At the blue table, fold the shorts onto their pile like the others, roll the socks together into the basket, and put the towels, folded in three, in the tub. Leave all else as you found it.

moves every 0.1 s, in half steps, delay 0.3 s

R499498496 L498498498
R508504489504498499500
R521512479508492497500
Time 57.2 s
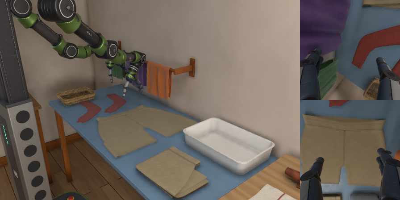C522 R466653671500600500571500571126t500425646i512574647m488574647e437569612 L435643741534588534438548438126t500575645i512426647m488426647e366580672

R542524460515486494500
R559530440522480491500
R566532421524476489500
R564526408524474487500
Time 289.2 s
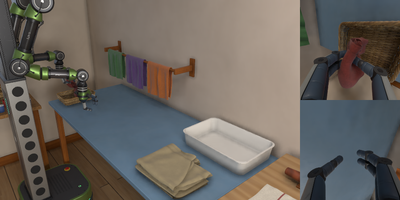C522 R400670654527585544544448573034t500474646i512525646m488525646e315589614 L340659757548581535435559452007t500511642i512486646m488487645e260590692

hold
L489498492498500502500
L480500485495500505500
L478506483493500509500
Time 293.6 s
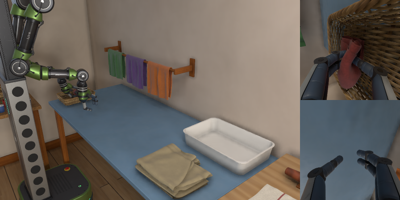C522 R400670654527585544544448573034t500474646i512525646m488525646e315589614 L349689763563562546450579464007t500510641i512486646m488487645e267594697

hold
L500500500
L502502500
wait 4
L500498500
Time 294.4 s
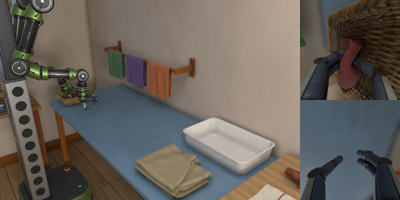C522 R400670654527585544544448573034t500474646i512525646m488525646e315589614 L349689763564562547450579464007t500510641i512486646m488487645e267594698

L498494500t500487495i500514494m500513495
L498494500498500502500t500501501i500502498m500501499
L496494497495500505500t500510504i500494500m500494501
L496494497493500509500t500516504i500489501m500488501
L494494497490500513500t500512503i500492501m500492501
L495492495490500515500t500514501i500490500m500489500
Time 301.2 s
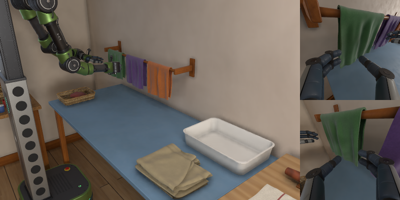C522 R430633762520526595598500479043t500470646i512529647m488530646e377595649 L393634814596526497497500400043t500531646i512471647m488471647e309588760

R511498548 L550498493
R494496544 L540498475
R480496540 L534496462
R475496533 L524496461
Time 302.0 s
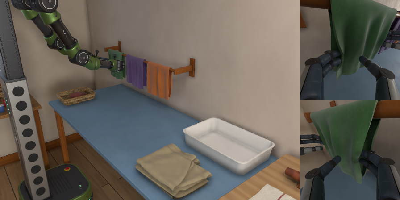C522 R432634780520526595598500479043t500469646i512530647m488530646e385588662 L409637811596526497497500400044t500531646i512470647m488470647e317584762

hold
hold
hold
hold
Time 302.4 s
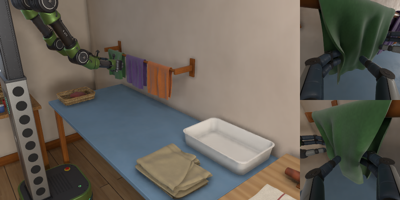C522 R431634781520526594598500479043t500469646i512530647m488530646e385588663 L410637810596526497497500400044t500531646i512470647m488470647e317585762

hold
L498496498
R501496496
hold
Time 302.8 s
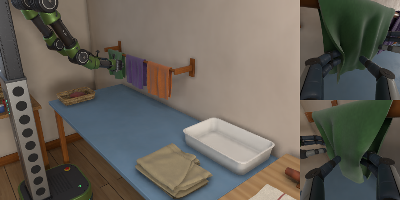C522 R431634781520526594598500479043t500469646i512530647m488530646e385588663 L410637810596526497497500400044t500531646i512470647m488470647e317585762

hold
R499498496
hold
hold
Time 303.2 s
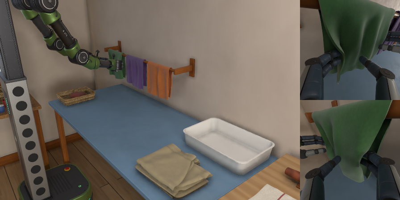C522 R431634781520526594598500479043t500469646i512530647m488530646e385588663 L410637810596526497497500400044t500531646i512470647m488470647e317585762

hold
hold
hold
hold
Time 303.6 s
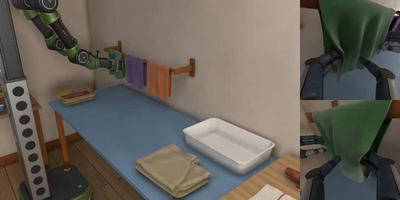C522 R431634781520526594598500479043t500469646i512530647m488530646e385588662 L410637810596526497497500400044t500531646i512470647m488470647e317585762

R501498496t500502499i500499500m500499500 L500498498t500498500i500501500m500501500
R505498497t500508498i500495499m500495499 L500498502t500492498i500506499m500506499
R507498495t500505500i500495500m500495500 L499498504t500498500i500501500m500502500
R507498495t500504500i500495500 L499496506t500490497i500508498m500508498
R507498495t500502501i500496501m500496501 L499496504t500498501i500502501m500502501
R507498495t500504500i500496500m500496500 L499496504t500496501i500504501m500504501
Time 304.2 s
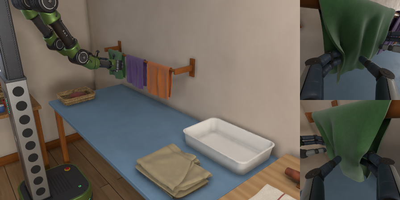C522 R431634781520526594598500479037t500473645i512527646m488528646e385588663 L410637810596526497497500400037t500527645i512473646m488473646e317584762

R507498495t500504500i500495500m500495500 L499498504t500498501i500503501m500503501
R507498495t500503499i500497499m500497499 L499498504t500496500i500505500m500505500
R507498495t500512496i500490497m500490497 L499498506t500495500i500506500m500506500
R507498495t500522490i500482493m500482493 L497498504t500495500i500505500m500505500
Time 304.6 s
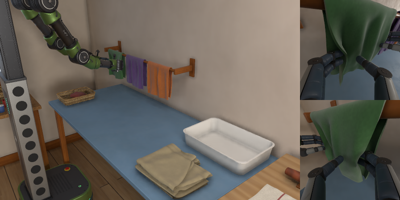C522 R433634781520526595598500479029t500477645i512523647m488523647e386588663 L410637812596526497497500400030t500523645i512476647m488477647e318583764

R507498495t500526487i500479492m500479492 L499496506t500496500i500505500m500505500
Rt500520490i500483494m500483494 L499496504t500497499i500503499m500503499
R503498496t500514494 Lt500490496i500509497m500509497
Rt500513494 Lt500498499i500502499m500502499
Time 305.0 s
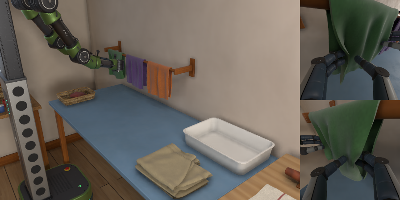C522 R434634780520526594598500479001t500492640i512510643m488511643e387587663 L410637813596526497497500400018t500518645i512482647m488483647e318582766

Rt500513494i500490496m500488496 Lt500493497i500506498m500506498
Rt500514493i500488495m500487495 Lt500490496i500509497m500509497
Rt500515492i500487494m500485494 Lt500481490i500516493m500516493
Rt500516491i500486494 Lt500480489i500517492m500517492
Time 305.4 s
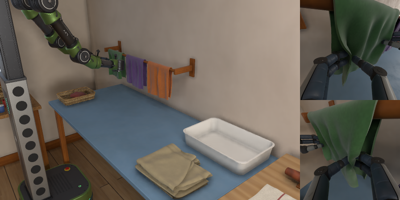C522 R435634780520526594598500479000t500494640i512507643m488510643e387587664 L410637814596526497497500400007t500512643i512488645m488488645e319581767

Rt500517491m500485494 Li500516493
Lm500515493
Rm500484493 Lt500483491m500515493
Ri500486493
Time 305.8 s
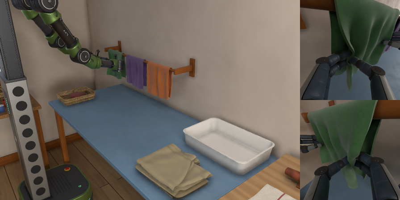C522 R435634780520526594598500479000t500494640i512507643m488509643e387587664 L410637814596526497497500400000t500505640i512493643m488493643e319581767

Rt500518490i500485493 Lm500515493
Li500515493
Lt500482490
Rm500483493 Lm500516492
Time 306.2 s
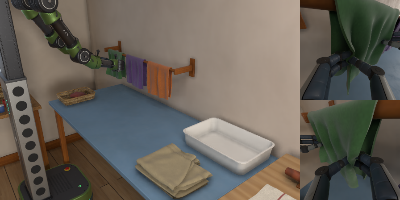C522 R435634780520526594598500479000t500494641i512507643m488509644e387587664 L410637814596526497497500400000t500505641i512493644m488494644e319581767

Li500516493
hold
Rm500483492
Li500516492
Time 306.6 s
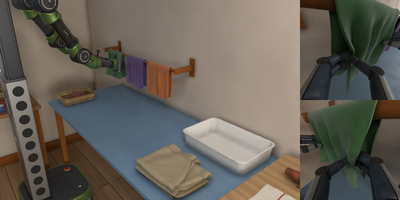C522 R435634780520526594598500479000t500494641i512506644m488509644e387587664 L410637814596526497497500400000t500505641i512493644m488494644e319581767

hold
hold
hold
hold
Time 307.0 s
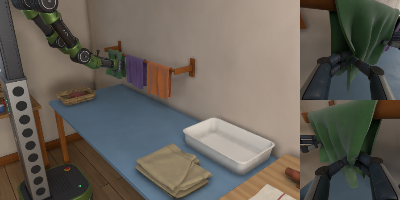C522 R435634780520526594598500479000t500494641i512506644m488509644e387587664 L410637814596526497497500400000t500505641i512494644m488494644e319581767

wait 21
R495498495
R491498493t500513493i500489495m500487494
R493498491t500501500i500500499m500498499
R499498490t500490504i500509503m500507502
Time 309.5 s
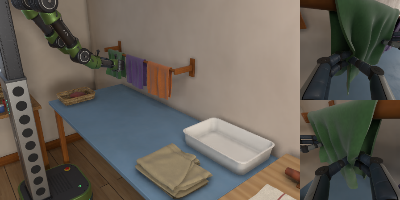C522 R434634780520526594598500479000t500494641i512506644m488509644e387587663 L410637814596526497497500400000t500505641i512494644m488494644e319581767

R504498488t500483504i500515503m500512502
R506498489t500485504i500512503m500510502
R506498487t500486502i500512501m500511501
R506498485t500496500i500505500m500504500
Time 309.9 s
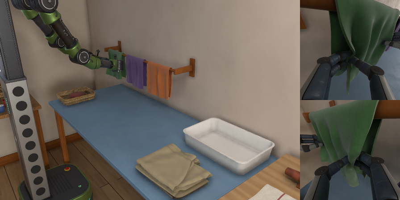C522 R434634779520526594598500479010t500487644i512513646m488514646e386588662 L410637814596526497497500400000t500505641i512494644m488494644e319581767

R507498481t500494500i500507500m500507500
R507496479t500497500i500504500m500504500
R507496479t500493500i500507500m500507500
R507498479t500495500
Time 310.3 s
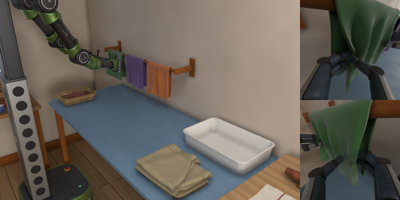C522 R435634777520526594598500479031t500475645i512523647m488523647e386588661 L410637814596526497497500400000t500505641i512494644m488494644e319581767

R507498481
R506498485
hold
hold
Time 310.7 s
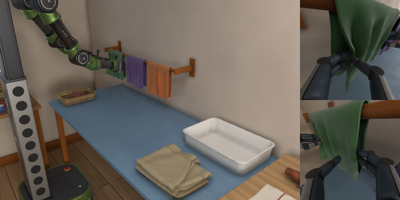C522 R437634774520526594598500479043t500469645i512530647m488529647e386589659 L410637814596526497497500400000t500505641i512494644m488494644e319581767

hold
hold
hold
hold
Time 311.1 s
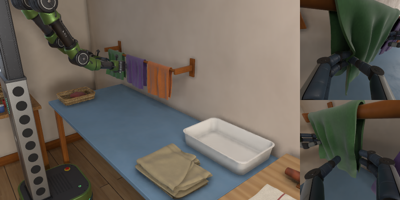C522 R437634773520526594598500479044t500469645i512530647m488530647e386589659 L410637814596526497497500400000t500505641i512494644m488494644e319581767

hold
hold
hold
hold
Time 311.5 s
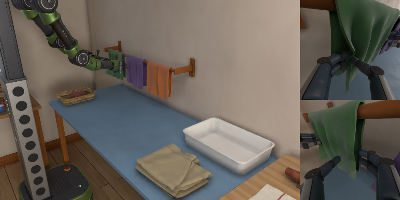C522 R437634773520526594598500479044t500469645i512530647m488530647e386589659 L410637814596526497497500400000t500505641i512494644m488494644e319581767

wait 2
L483494489
L468490481
L457488476
L455488473
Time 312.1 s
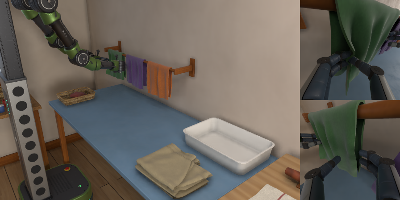C522 R437634773520526594598500479044t500469645i512530647m488530647e386589659 L410637814596526497497500400000t500505641i512494644m488494644e318581766

L455488473
L459490476
L472492482
L485494490
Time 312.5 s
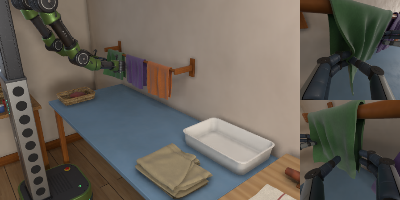C522 R437634773520526595598500479044t500469645i512530647m488530647e386589659 L403635810596526497497500400000t500505641i512494644m488494644e312588758

hold
L498498498
hold
hold
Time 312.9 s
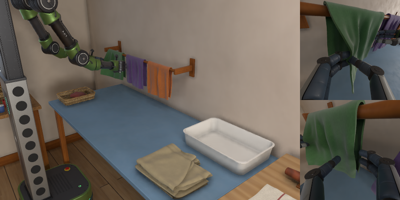C522 R437634773520526594598500479044t500469645i512530647m488530647e386589659 L398634808596526497497500400000t500505641i512494644m488494644e309590754

hold
hold
hold
hold
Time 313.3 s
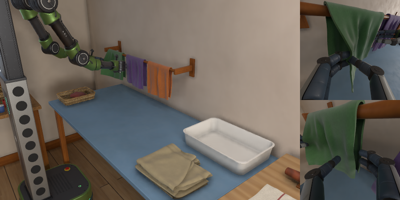C522 R437634773520526594598500479044t500469645i512530647m488530647e386589659 L398634808596526497497500400000t500505641i512494644m488494644e309590754

hold
hold
hold
hold
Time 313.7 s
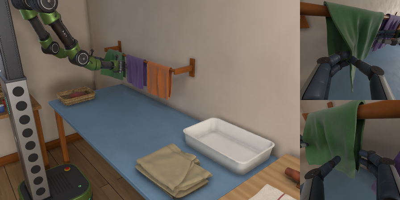C522 R437634773520526594598500479044t500469645i512530647m488530647e386589659 L398634808596526497497500400000t500505641i512494644m488494644e309590754

hold
hold
hold
R500488498504498499500
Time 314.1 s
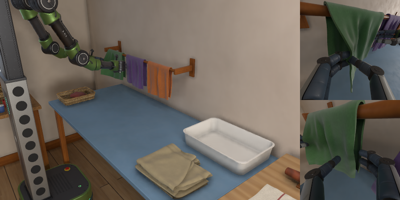C522 R437634773520526594598500479044t500469645i512530647m488530647e386589659 L398634808596526497497500400000t500505641i512494644m488494644e309590754

R502480498510496499500
R504472501516496498500
R501472504521494497500
R494476513517496496500
R487484520
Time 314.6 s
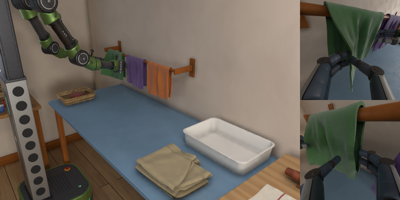C522 R438632773519523596598500481044t500469645i512530647m488530647e387589659 L398634808596526497497500400000t500505641i512494644m488494644e309590754

R478492529
R473498530
R476502529
R481508521496500501500
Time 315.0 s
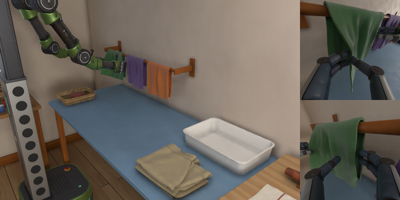C522 R437629776517514597598500483044t500469645i512530647m488530647e388587662 L399634808596526497497500400000t500505641i512494644m488494644e309590754

R486516510492500501500
R490520501488500502500
R491522495488500502500
R493520493490500503500
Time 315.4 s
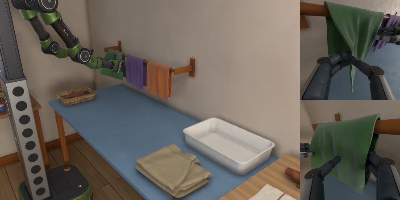C522 R433630781517515597598500483044t500469645i512530647m488530647e388586664 L398634808596526497497500400000t500505641i512494644m488494644e309590754

hold
hold
hold
hold
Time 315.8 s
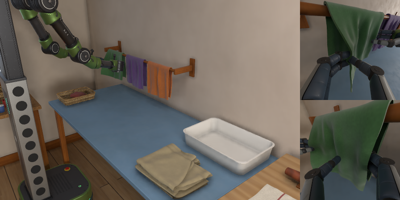C522 R431634781517522596598500483044t500469645i512530647m488530647e387587664 L398634808596526497497500400000t500505641i512494644m488494644e309590754

hold
hold
hold
hold
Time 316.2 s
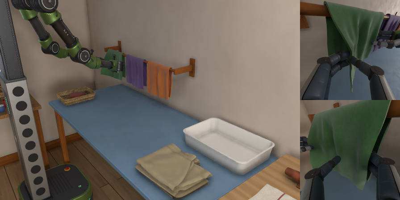C522 R431634781517523596598500483044t500469645i512530647m488530647e387586664 L398634808596526497497500400000t500505641i512494644m488494644e309590754

hold
hold
hold
hold
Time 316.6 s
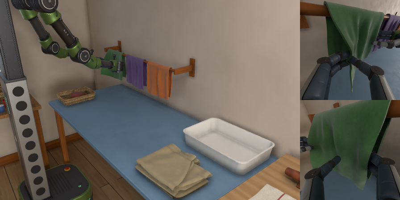C522 R431634781517523596598500483044t500469645i512530647m488530647e387586664 L398634808596526497497500400000t500505641i512494644m488494644e309590754

hold
hold
hold
hold
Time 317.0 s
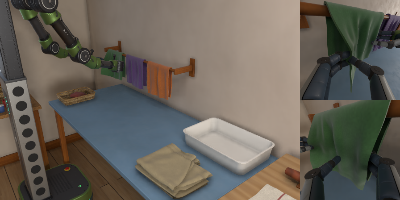C522 R431634781517523596598500483044t500469645i512530647m488530647e387586664 L398634808596526497497500400000t500505641i512494644m488494644e309590754

R501498496t500501500i500499500m500499500
R501498492t500506499i500495499m500495499
R501498490t500503500i500496500m500497500
R501498490t500503499i500497499
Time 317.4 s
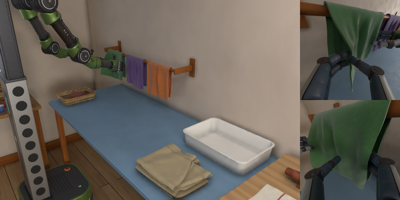C522 R431634781517523596598500483044t500469645i512530647m488530647e387586664 L398634808596526497497500400000t500505641i512494644m488494644e309590754

R501498490t500512497i500490498m500491498
R501498490t500504500i500495500m500496500
R501498490t500503501m500496500
R501498490t500501502i500498501m500498501
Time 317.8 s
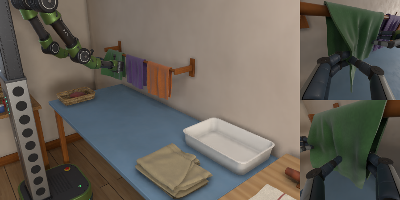C522 R432634780517523596598500483034t500474644i512525646m488526646e387587664 L398634808596526497497500400000t500505641i512494644m488494644e309590754

R501498490t500503501i500496501m500497501
R501498490t500504500m500496500
R501498490t500505500i500495500m500495500
R501498490t500505500i500495500m500495500
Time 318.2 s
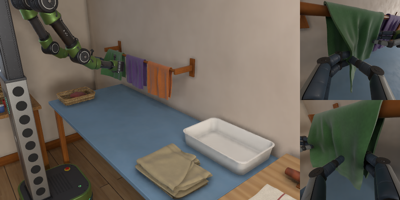C522 R432634779517523596598500483024t500479645i512520646m488521646e387587663 L398634808596526497497500400000t500505641i512494644m488494644e309590754

Rt500502500i500498500m500498500
Rt500507497i500494498m500495498
Rt500501500i500499500m500498500
Rt500506498i500494498m500495499
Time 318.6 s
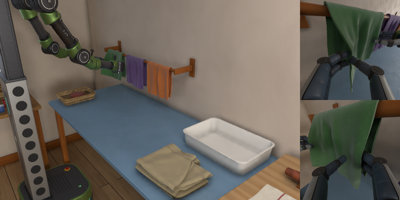C522 R433634778517523596598500483014t500484645i512515647m488516647e387588662 L398634808596526497497500400000t500505641i512494644m488494644e309590754

Rt500500502i500498501m500499501
Rt500502501i500496501m500497501
Rt500502501i500497501m500497501
Rt500504500i500495500m500496500
Rt500505500i500494500m500494500
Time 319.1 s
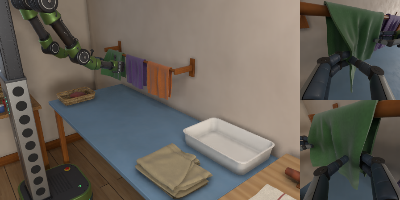C522 R433634778517523596598500483006t500488645i512511646m488513646e387588662 L398634808596526497497500400000t500505641i512494644m488494644e309590754

Rt500504500i500494500m500495500
Rt500505500i500494500m500495500
Rt500506500i500493499m500494500
Rt500502499m500493499
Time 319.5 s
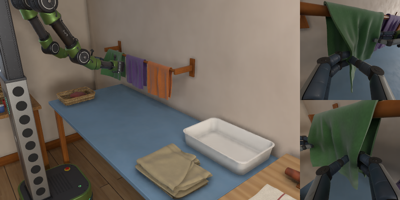C522 R433634778517523596598500483000t500491646i512507647m488508647e387588662 L398634808596526497497500400000t500505641i512494644m488494644e309590754

Rt500509496i500491496m500493497
Rt500521489i500481491m500484492
Rt500531482i500475486m500477487
Rt500532480i500473485m500475486
Rt500531480i500474485m500476486
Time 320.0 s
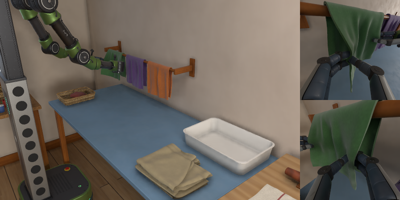C522 R433634778517523596598500483000t500491647i512505648m488506648e387588662 L398634808596526497497500400000t500505641i512494644m488494644e309590754

hold
hold
hold
hold
